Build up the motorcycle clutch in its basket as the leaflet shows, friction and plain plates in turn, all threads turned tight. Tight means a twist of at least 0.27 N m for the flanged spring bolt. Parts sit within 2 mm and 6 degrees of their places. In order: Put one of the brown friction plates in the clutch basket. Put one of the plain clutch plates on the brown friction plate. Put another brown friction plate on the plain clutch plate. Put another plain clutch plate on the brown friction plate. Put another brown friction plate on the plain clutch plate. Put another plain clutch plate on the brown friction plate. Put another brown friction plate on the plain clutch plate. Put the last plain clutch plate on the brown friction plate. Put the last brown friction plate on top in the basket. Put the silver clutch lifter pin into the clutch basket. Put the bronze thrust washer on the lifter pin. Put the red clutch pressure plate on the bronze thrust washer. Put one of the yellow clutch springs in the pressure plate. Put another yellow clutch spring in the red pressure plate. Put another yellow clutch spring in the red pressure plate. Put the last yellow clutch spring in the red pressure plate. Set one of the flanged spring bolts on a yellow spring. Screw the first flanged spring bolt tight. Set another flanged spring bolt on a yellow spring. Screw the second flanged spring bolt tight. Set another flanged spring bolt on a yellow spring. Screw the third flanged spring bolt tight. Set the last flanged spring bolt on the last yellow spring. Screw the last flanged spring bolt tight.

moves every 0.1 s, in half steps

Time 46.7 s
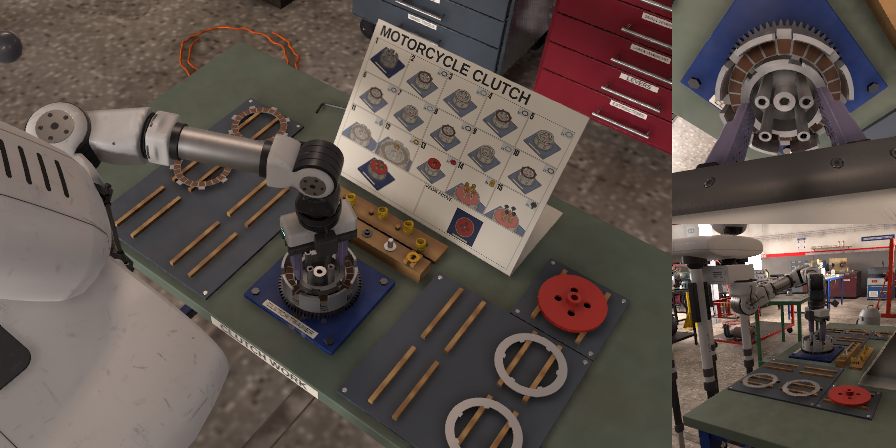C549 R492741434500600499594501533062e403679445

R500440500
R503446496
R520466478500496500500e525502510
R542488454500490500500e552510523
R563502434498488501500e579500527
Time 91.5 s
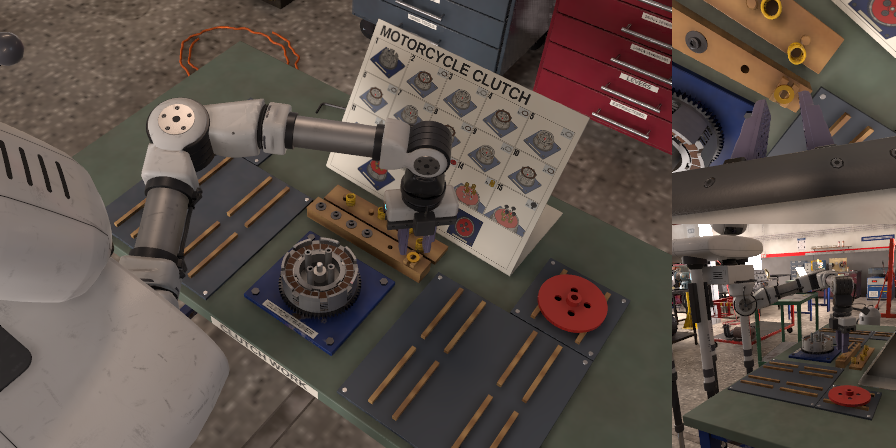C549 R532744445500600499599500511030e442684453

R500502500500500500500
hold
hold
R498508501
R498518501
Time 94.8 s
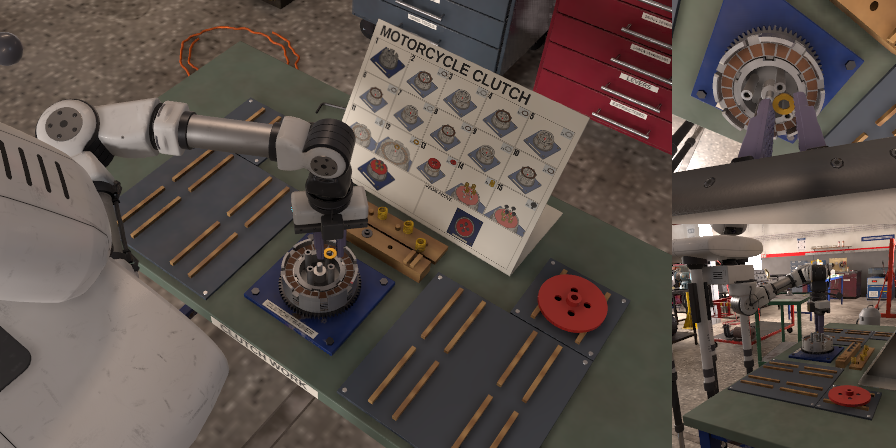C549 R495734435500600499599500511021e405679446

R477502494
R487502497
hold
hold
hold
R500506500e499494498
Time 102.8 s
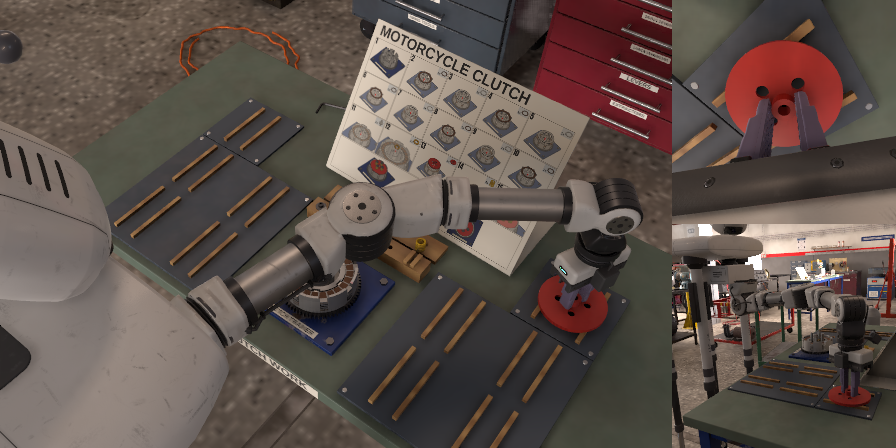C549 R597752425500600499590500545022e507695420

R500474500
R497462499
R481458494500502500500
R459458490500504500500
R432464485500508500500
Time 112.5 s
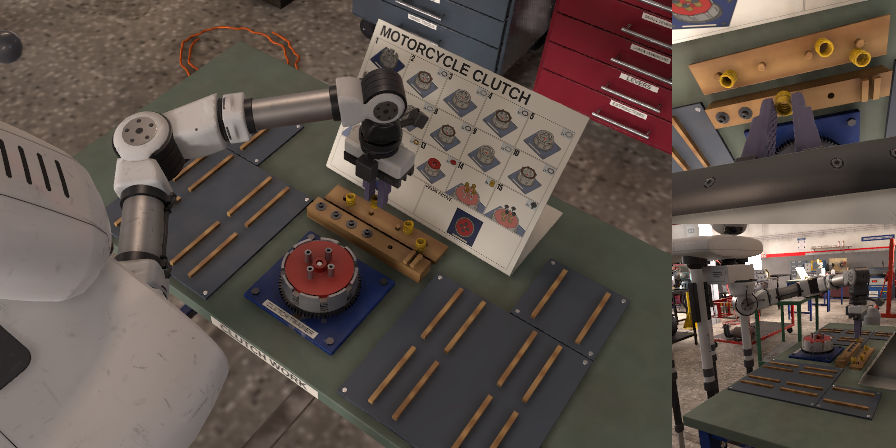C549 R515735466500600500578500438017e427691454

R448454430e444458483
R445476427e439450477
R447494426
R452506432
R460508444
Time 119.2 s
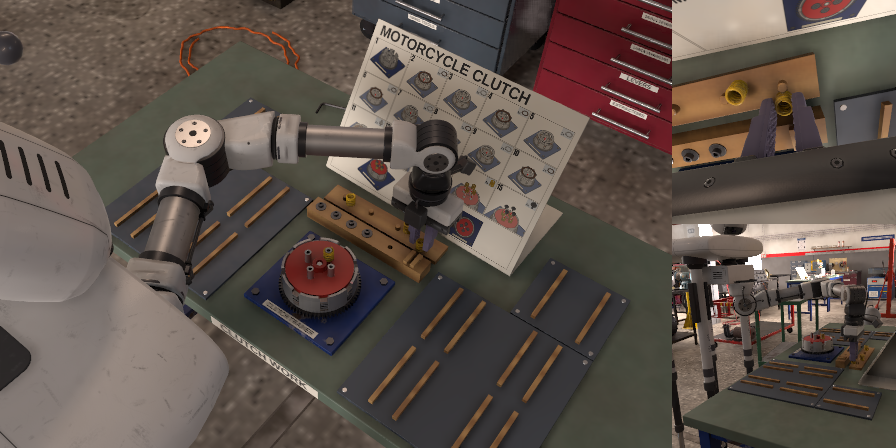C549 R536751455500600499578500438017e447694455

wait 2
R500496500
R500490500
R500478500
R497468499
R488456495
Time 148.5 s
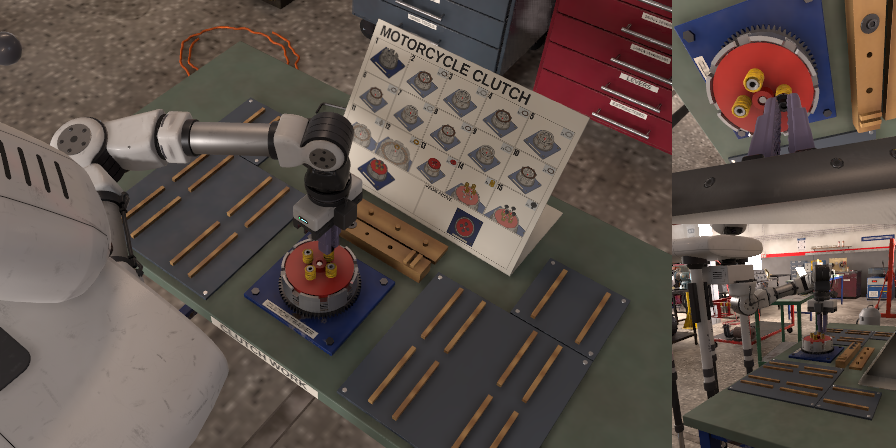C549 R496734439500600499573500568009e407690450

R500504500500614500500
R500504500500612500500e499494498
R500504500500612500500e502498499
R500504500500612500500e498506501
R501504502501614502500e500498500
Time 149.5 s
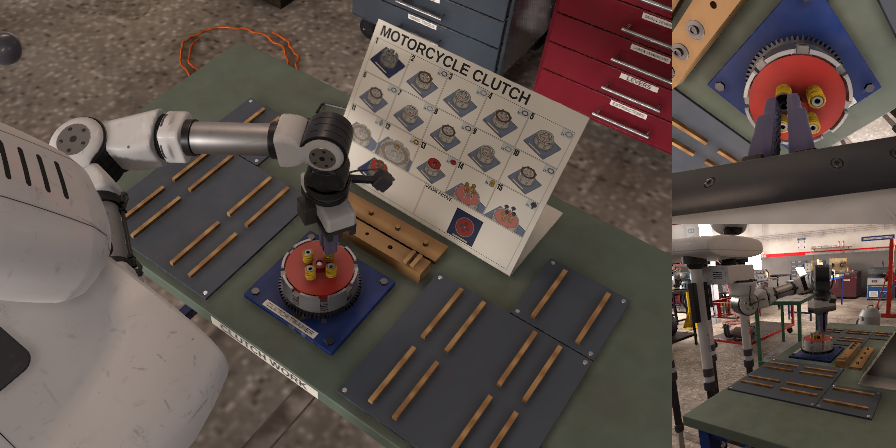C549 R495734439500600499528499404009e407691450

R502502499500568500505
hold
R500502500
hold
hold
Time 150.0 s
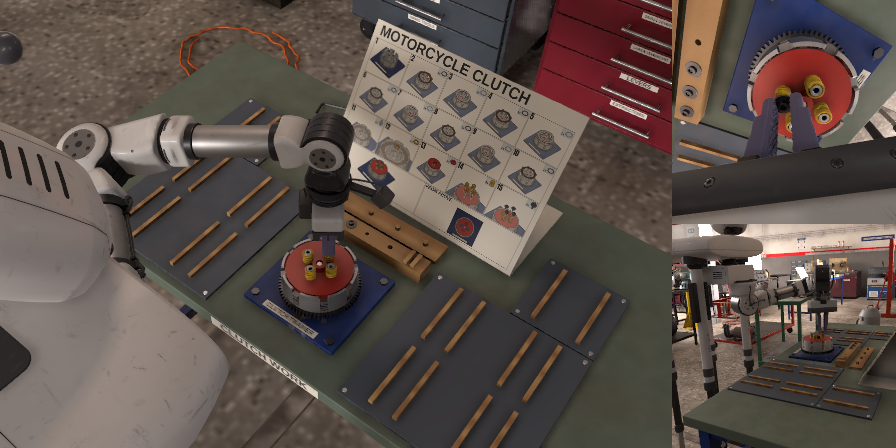C549 R496734439500600499499499400014e408694451

hold
R500498500
R500496500500494500500
R500496500500454500500
R500498500500412500500e495464491
R501500502500390500500
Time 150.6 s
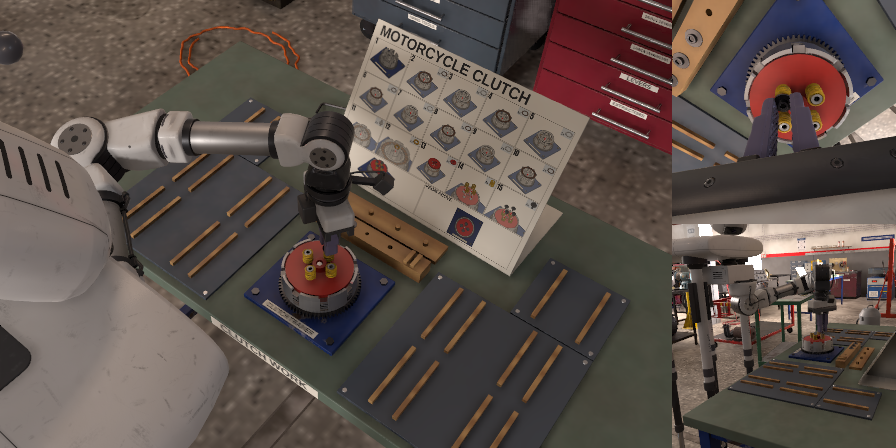C549 R495733439500600499540499408014e408690450

R499498503500386500500
R500500500500386500500
R500500500500386500500e495454485
R500500500500386500500
R500498500500386500500
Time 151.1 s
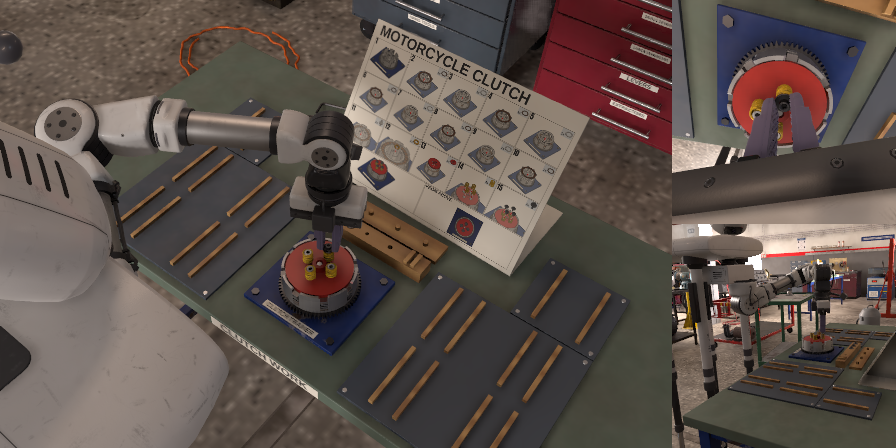C549 R495733439499600499599500488014e406679446

R500500500499386498500e497490495
R500500500502386499500e497500499
R500500500500386500500e499506503
R500500500500386500500e497498499
R500500500500384500500e498504501
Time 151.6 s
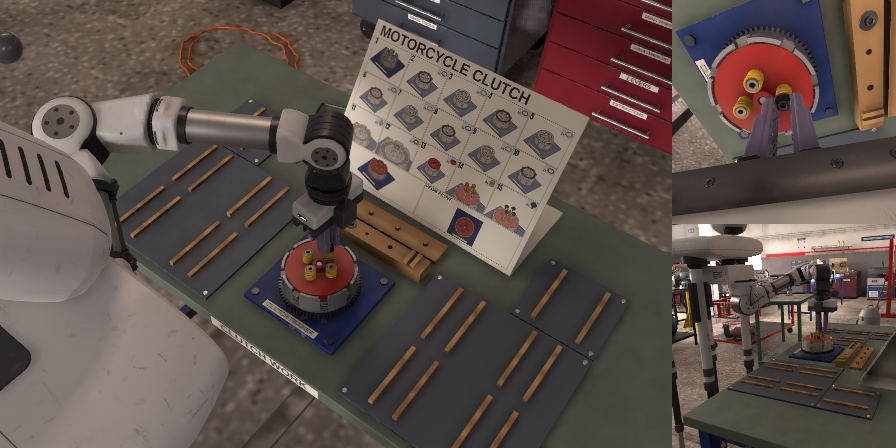C549 R495733439500600499561501580014e406677445

R500500500500384500500e499496498
R500500500500386500500e499504503
R500500500500386500500e498500501
R500500500502386499500e498506501
R500500500502386499500
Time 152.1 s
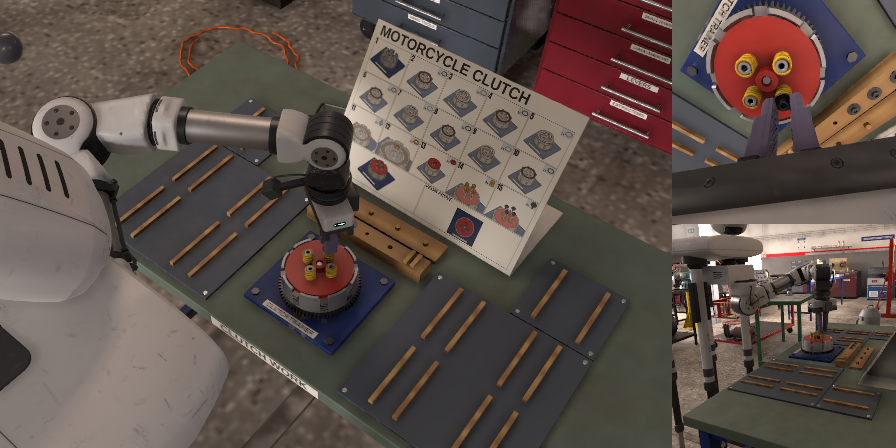C549 R495733439500600499462501592014e406677446

R500500500500386500500e497498499
R500500500500386500500e499494498
R502500499499386498500e499508503
R500500500500384500500e499496498
R500500500500384500500e501504502
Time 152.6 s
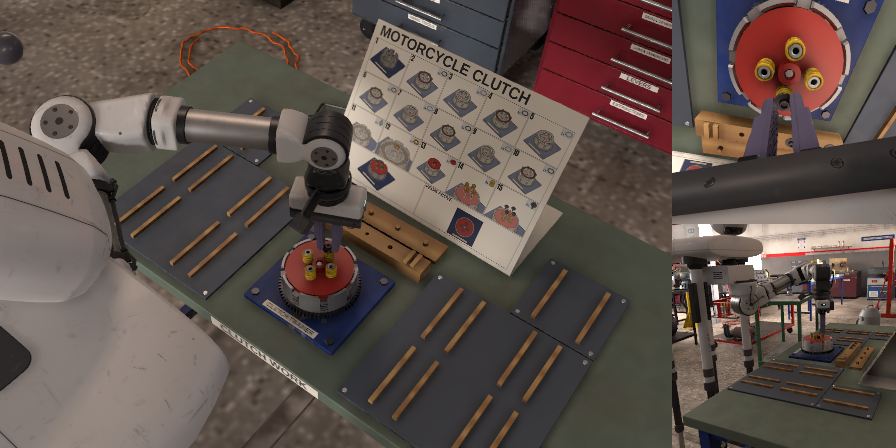C549 R495733439500600499401500513014e406676445

R500500500500386500500e499494498
R500500500500386500500e499506503
R500500500500386500500e501492497
R500500500500386500500
R500500500500394500500
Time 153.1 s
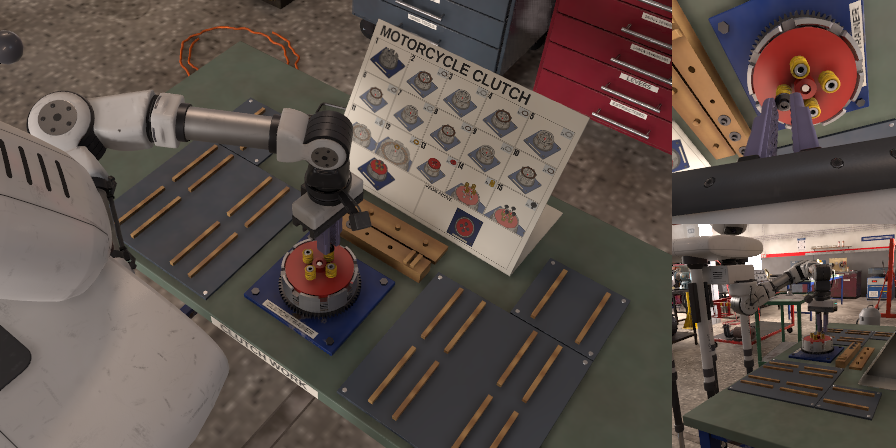C549 R495733439500600499438499421014e406673444

R500500500500432500500e501474488
R500500500500474500500
hold
R500500500500500500500
R500500500500500500486
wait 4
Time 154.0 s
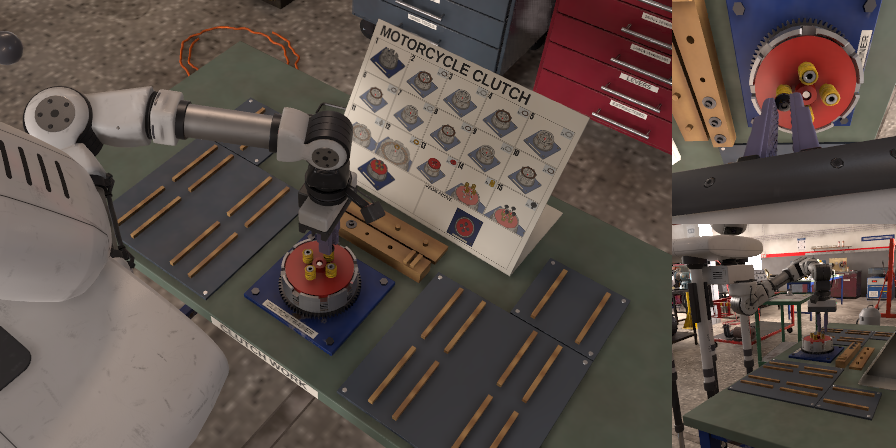C549 R496733439500600499456499410014e406670442

hold
hold
hold
R500500500500508500500
R500500500500546500500
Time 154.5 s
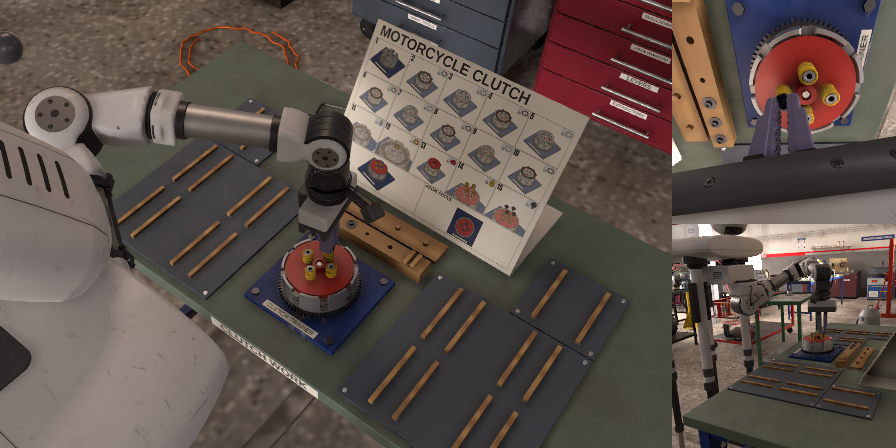C549 R496733439500600499454499411008e406670443

R500500500500588500500
R500500500500608500500e499550521
R500500500500612500500
R500500500500614500500
R500500500500614500500e504546516
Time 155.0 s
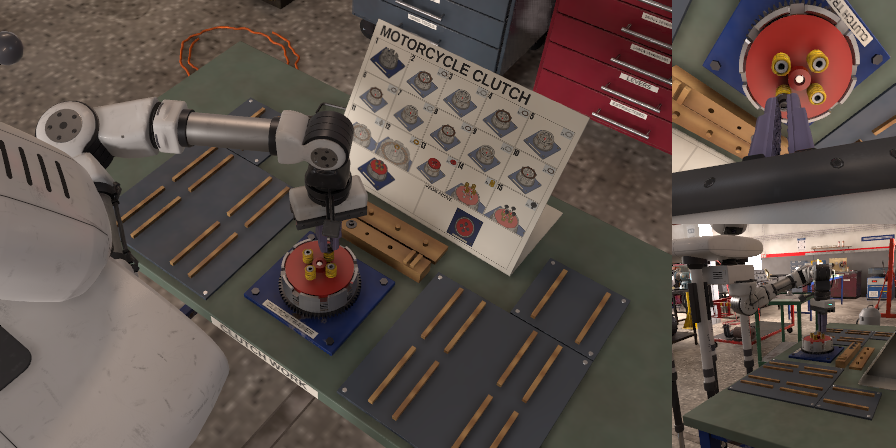C549 R495733439500600499401500483008e406681447

R500500500500614500500
R500500500500614500500
R500500500500614500500e501522506
R500500500500614500500e504510503
R500500500500614500500e503504501
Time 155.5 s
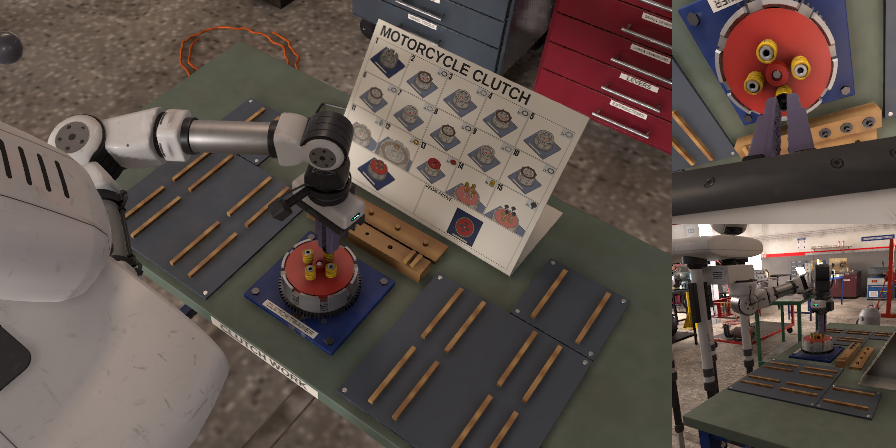C549 R495733439500600499435501576008e407689450

R500500500500614500500e499494498
R500500500500614500500
R500500500500614500500e503502501
R500500500500614500500e502498499
R502500499500614500500e503502501
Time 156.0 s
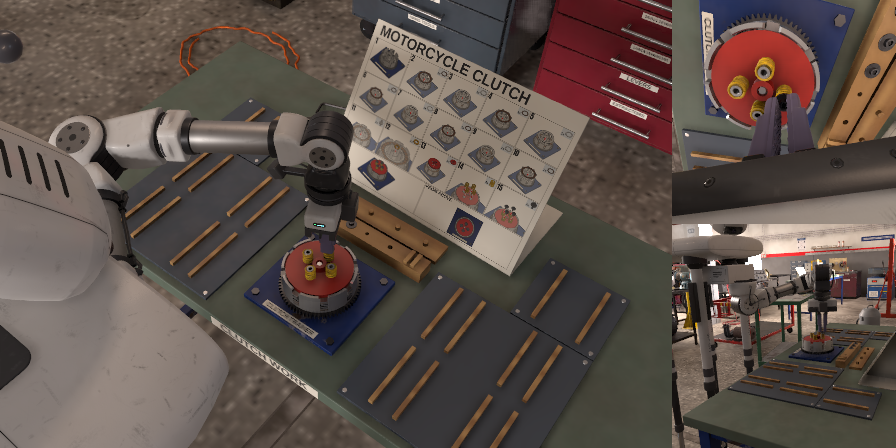C549 R495733439500600499533501594008e407689450

R500500500500614500500e504494498
R499500498500614500500
R499500498500614500500e496492497
R499500498500614500500
R499500498500614500500e503504501
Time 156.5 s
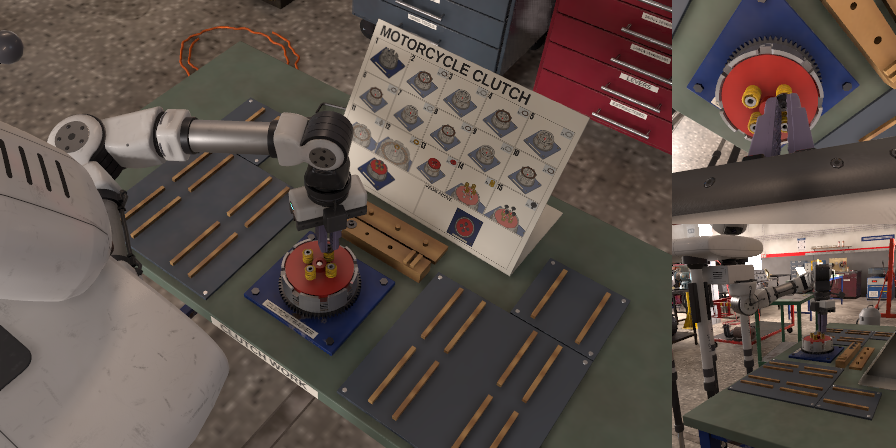C549 R495733439500600499598500520008e407689450

R500500500501614502500e504496500
R500500500500614500500
R500500500500614500500e499494498
R500500500500614500500e499494498
R500500500500614500500
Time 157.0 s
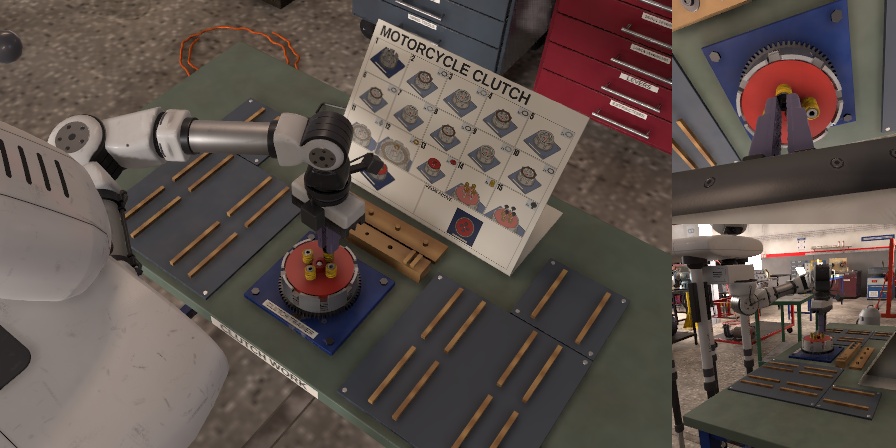C549 R495734439500600499567499426008e407689450

R500500500500614500500
R500500500500606500510
R502500499500568500506
hold
R502500499500504500500
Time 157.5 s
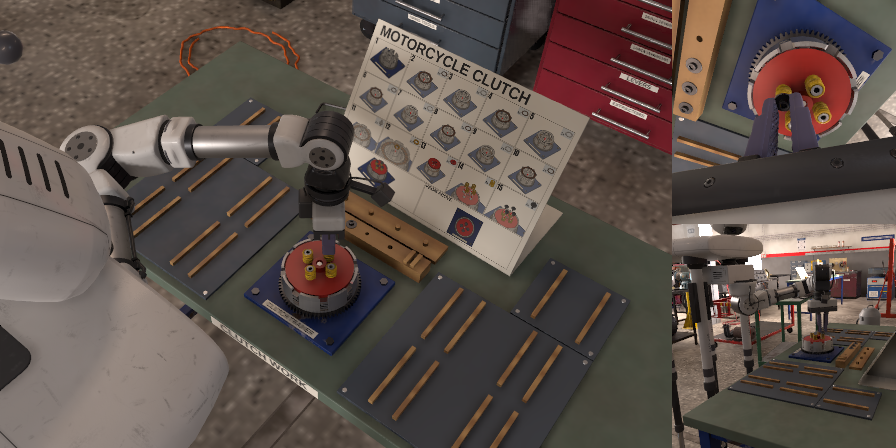C549 R496733439500600499501499400014e409696451

R500500500500492500500
R500500500500454500500
R500500500500410500500
R500500500500390500500
R498500501500386500500
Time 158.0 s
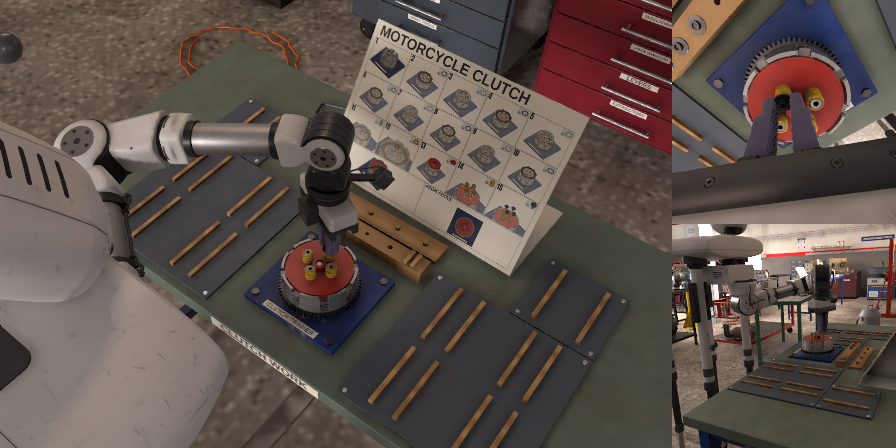C549 R496734439500600499552499414014e408691450

R498500501500386500500e491454487
R500500500500386500500
R500500500500386500500
R500500500500386500500
R500498500500386500500
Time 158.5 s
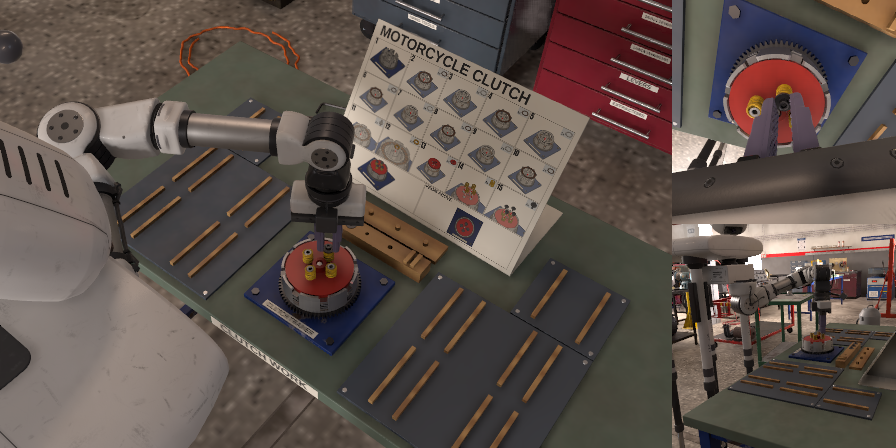C549 R495734439499600499600501501014e406680447

R500498500499384498500e495482491
R500500500501384497500e496488493
R500502500500386500500e498504501
R500500500500386500500e502496499
R500500500500386500500e499508503
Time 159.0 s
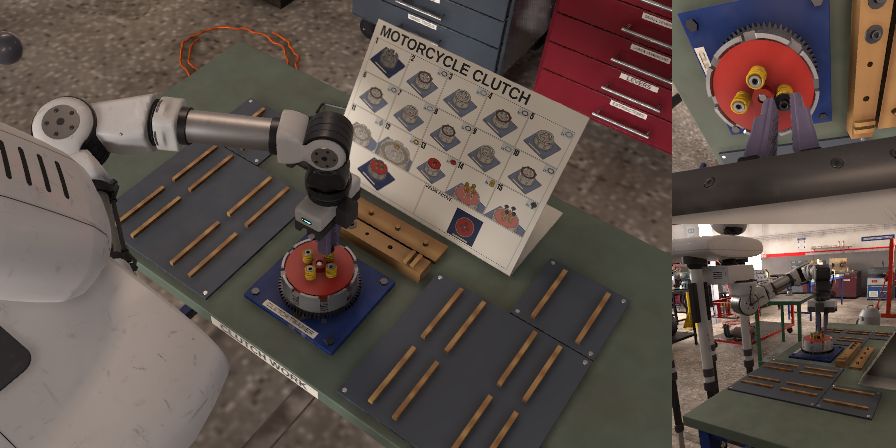C549 R496734439500600499549501587014e406676445

R500500500500386500500e497498499
R500500500500386500500e499506503
R500498500500386500500e499494498
R500500500500386500500e501506502
R500500500500386500500e499496498
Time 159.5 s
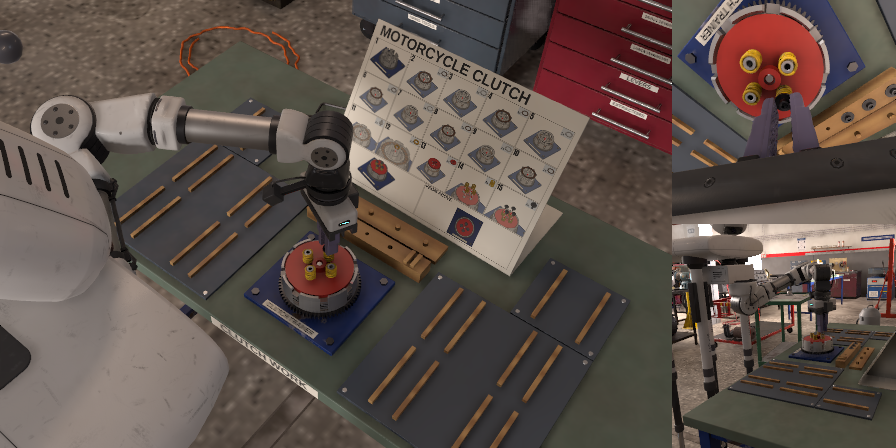C549 R495734439500600499449501586014e406677445

R500500500502386499500e501506502
R500500500502384499500e499496498
R500500500500384500500e501506502
R500500500500386500500e501492497
R500500500500386500500e502496499
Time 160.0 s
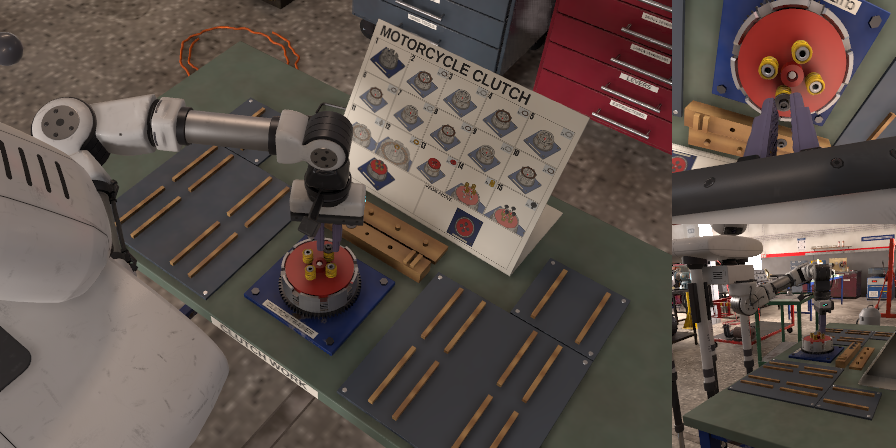C549 R495734439500600499400500500014e406677445

R500500500500386500500e499494498
R500500500500386500500e501504502
R500500500500386500500e500498500
R500500500500394500500
R500500500500432500500
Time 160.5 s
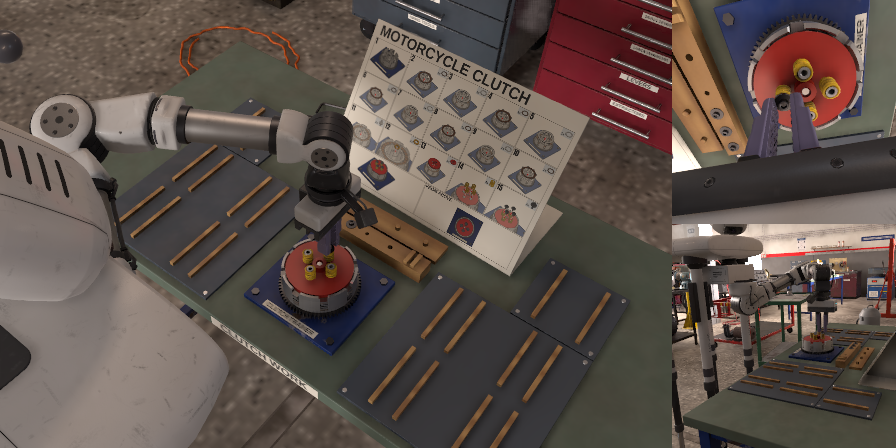C549 R495734439500600499448499415014e406675445

R500500500500474500500
hold
R500500500500500500500
hold
R500500500500500500486
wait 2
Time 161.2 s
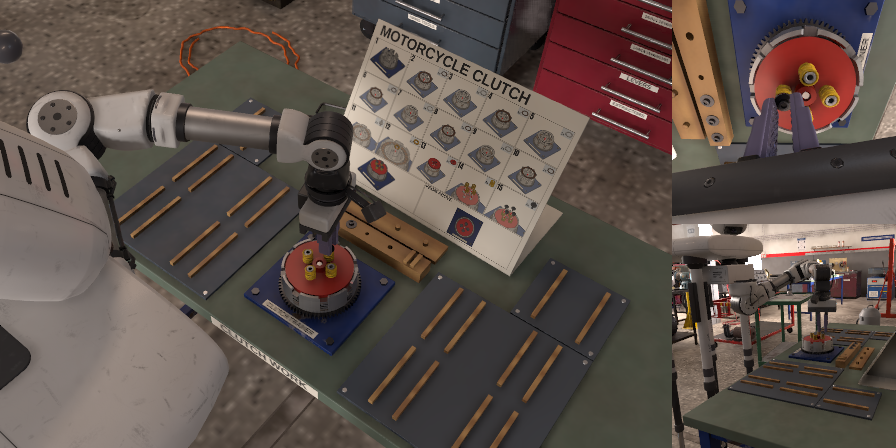C549 R495734439500600499459499409014e406673444

hold
hold
hold
R500500500500508500500
R500500500500546500500e498526510
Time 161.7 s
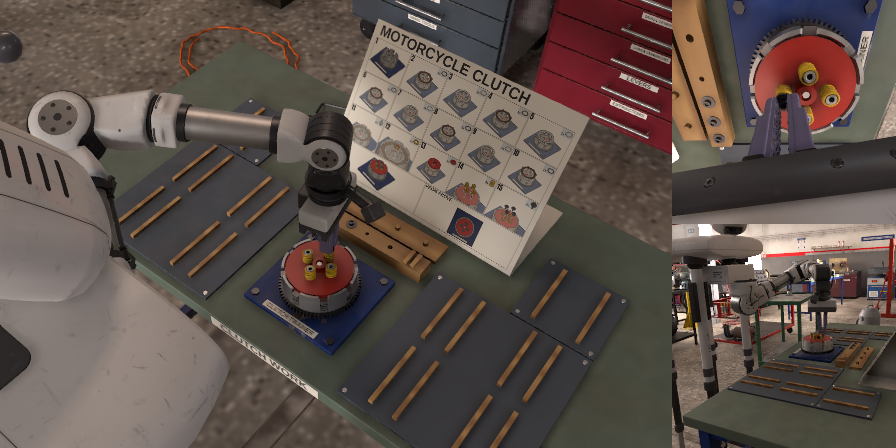C549 R495734439500600499453499412009e406673444

R500500500500588500500
R500500500500610500500
R500500500500614500500e502548517
R500500500500614500500
R500500500500614500500
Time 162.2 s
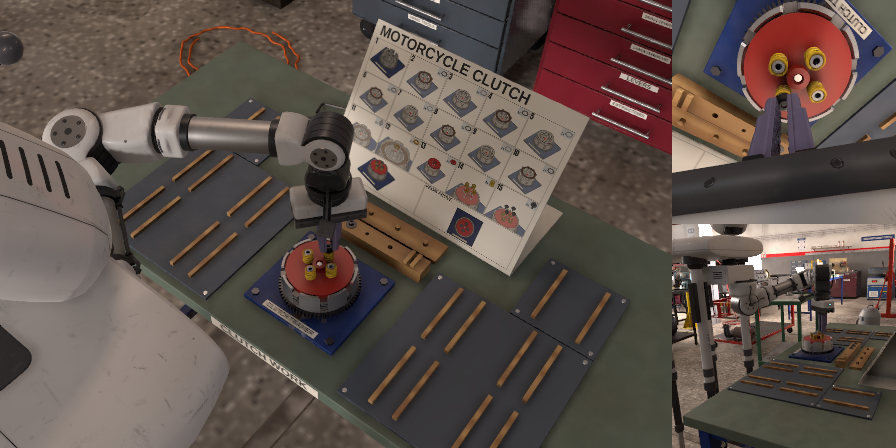C549 R495734439500600499400500491009e406685448

R500500500500614500500
R500500500500614500500e502512504
R500500500498614501500
R500500500500614500500e497498499
R500500500500614500500e499496498
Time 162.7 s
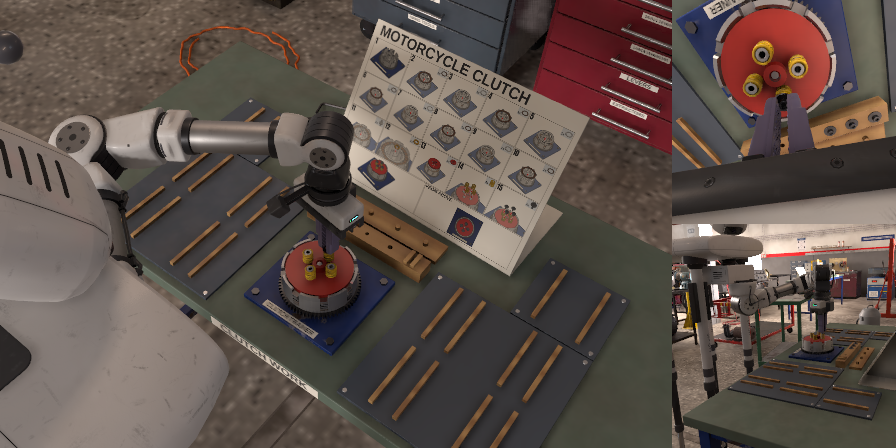C549 R495734439500600499442501581009e407689450

R500500500500614500500
R500500500500616500500e500500500
R500500500500616500500
R500500500500614500500e499492498
R500500500500614500500e499494498
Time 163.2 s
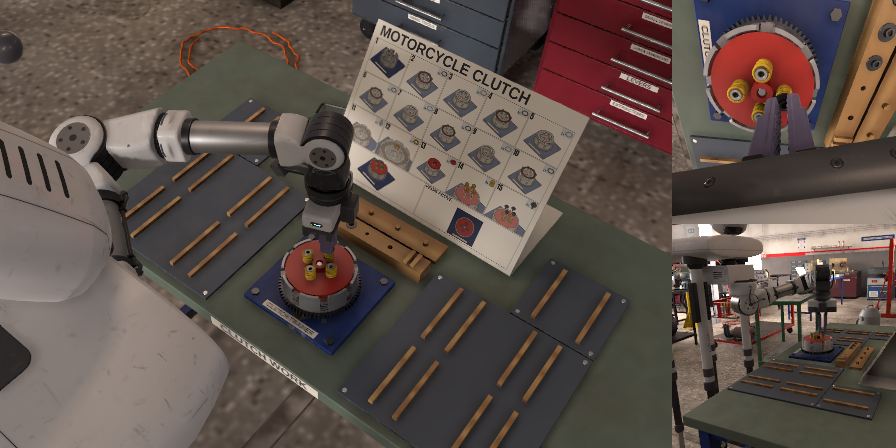C549 R495734439500600499541501591009e407689450

R499500498500614500500e500502500
R500500500500614500500e502498499
R500500500500616500500
R500500500500616500500e500498500
R500500500500614500500e500498500
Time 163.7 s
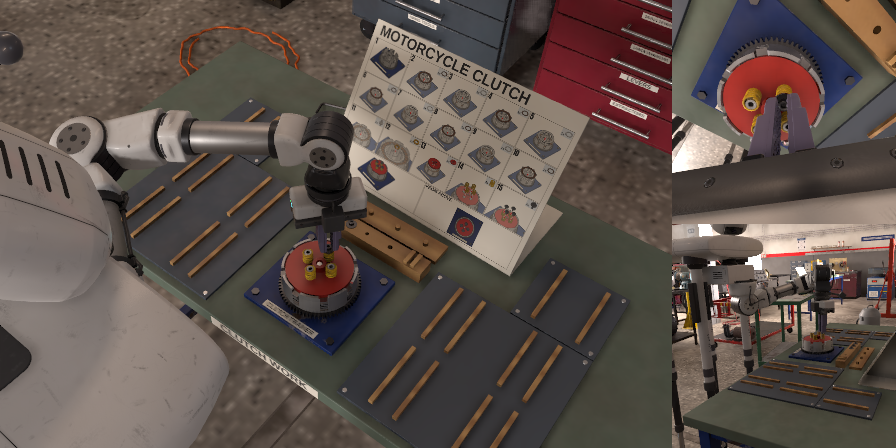C549 R495734439500600499599500510009e407690450

R500500500500614500500e498502501
R500500500500614500500e502496499
R500500500500614500500
R500500500500614500500e499492498
R500500500500616500500e502496499
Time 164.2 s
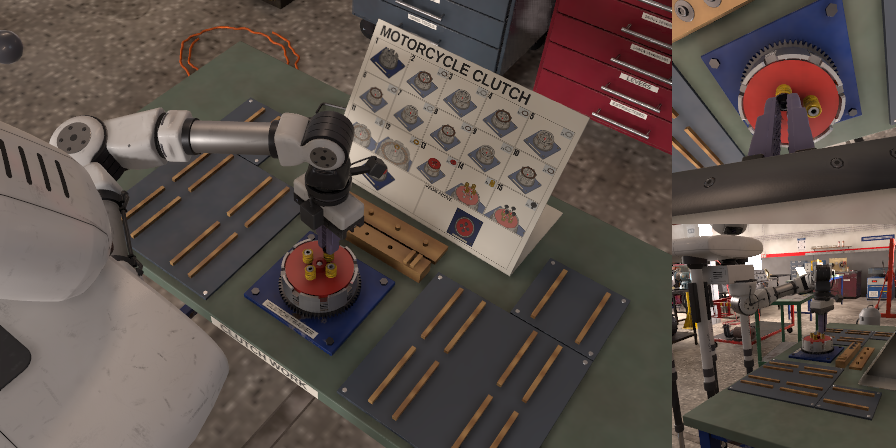C549 R495734439500600499559499420009e407690450

R500500500502614499500
R500500500500606500510
R500500500500568500505
R500500500500526500500
hold
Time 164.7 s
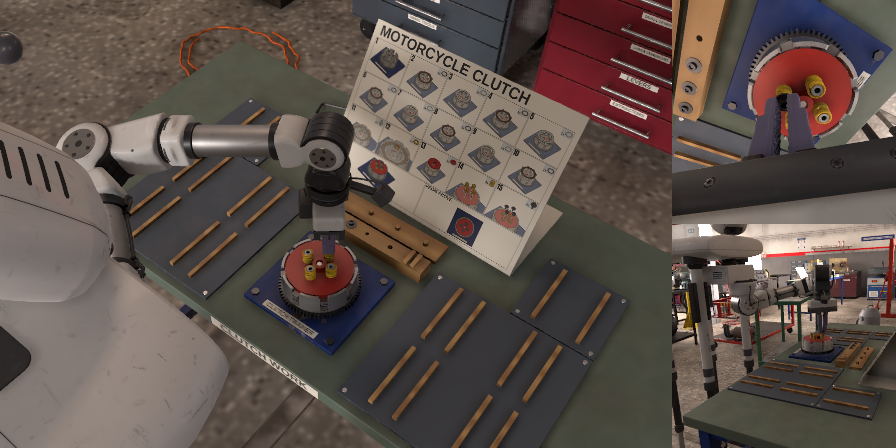C549 R495734439500600499502499400012e408694451

R499500498500500500500
hold
R500500500500492500500
R501500502500454500500
R500500500500412500500
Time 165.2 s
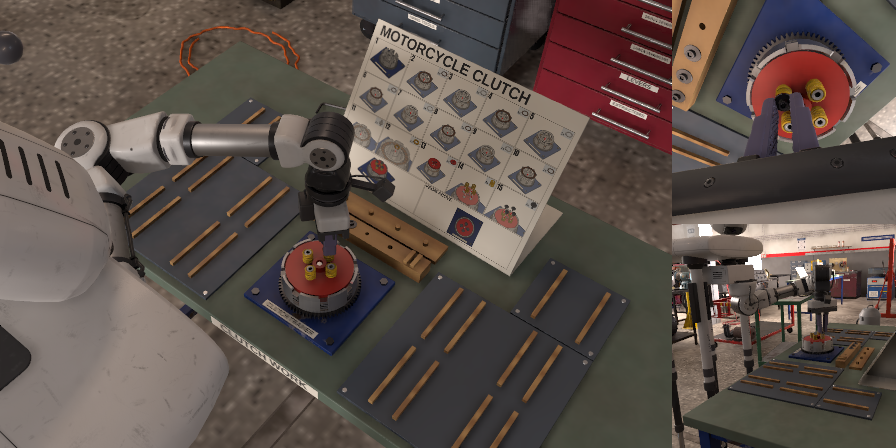C549 R495734439500600499523499403014e408693451

R500500500500390500500
R500500500500386500500e491454487
R500500500500386500500
R500498500500386500500
R500498500500386500500
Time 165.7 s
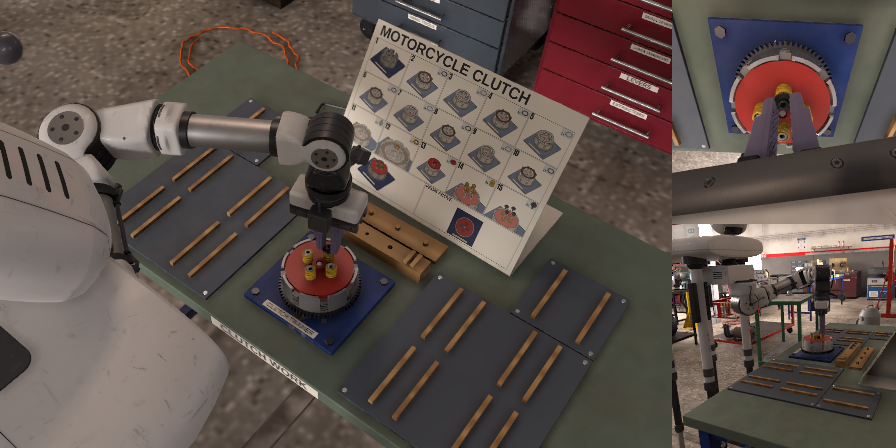C549 R495734439499600499596500471014e406682447

R501500502502386499500
R500500500502386499500e496482493
R500500500499386498500
R500500500499386498500e498504501
R500500500500384500500e500500500
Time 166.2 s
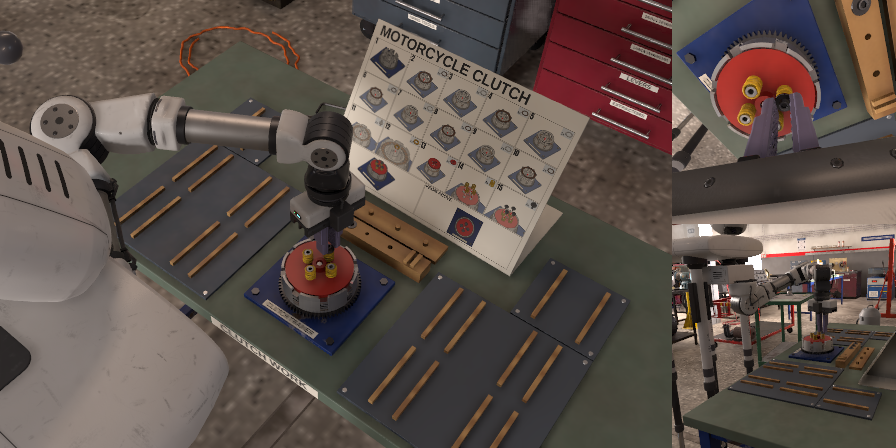C549 R495734439500600499573501568014e406676445

R500500500500386500500e500510504
R500500500500386500500e499496498
R500500500500386500500e501504502
R500500500500386500500e499496498
R502500499502386499500e499506503
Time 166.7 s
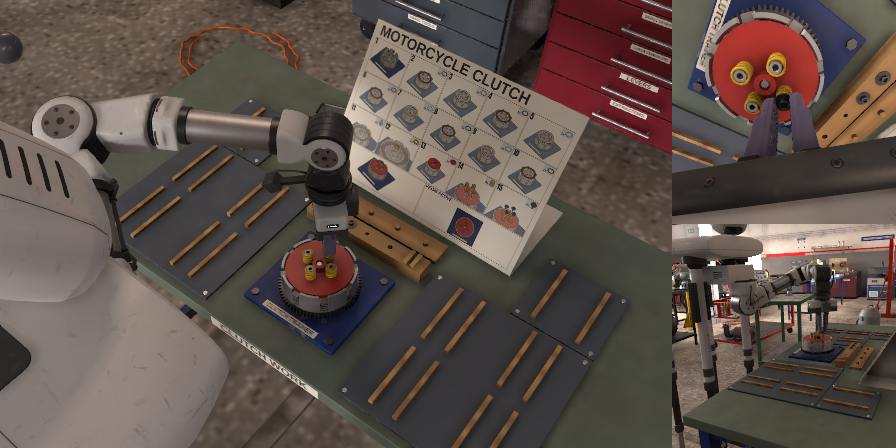C549 R495734439500600499479501598014e406677445

R500500500502384499500e499498498
R500500500500384500500e499506503
R498500501500386500500e499496498
R500500500500386500500e501504502
R500500500500386500500e499496498
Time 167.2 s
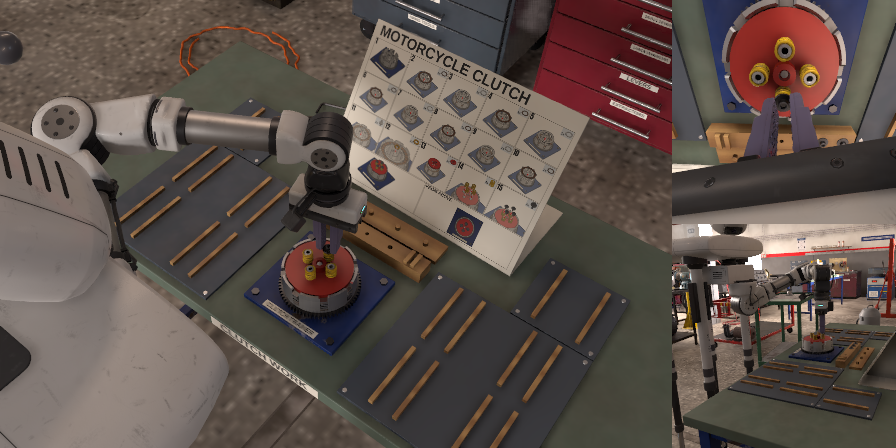C549 R495734439500600499405500530014e406677445

R502500499500386500500e502506504
R500500500500386500500e499496498
R500500500500386500500e499498498
R500500500500384500500e496494497
R500500500500386500500
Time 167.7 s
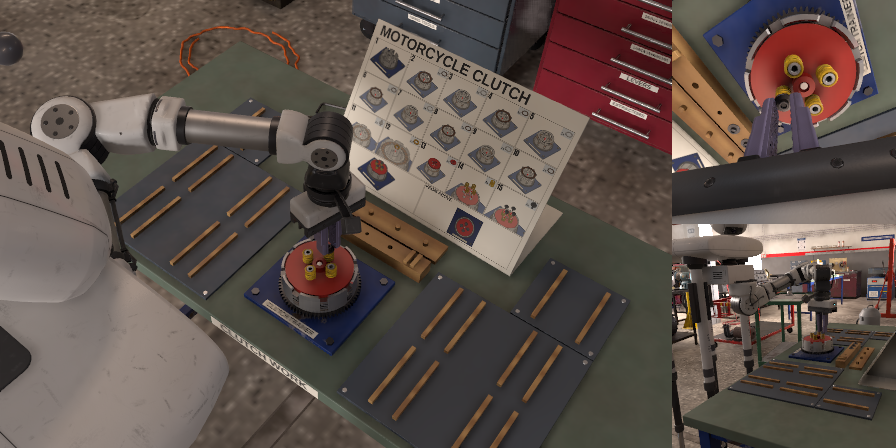C549 R496734439500600499426499433014e406676445

R500500500500394500500
R500498500500432500500
R500500500500474500500
R500500500500496500500
hold
R500500500500500500486
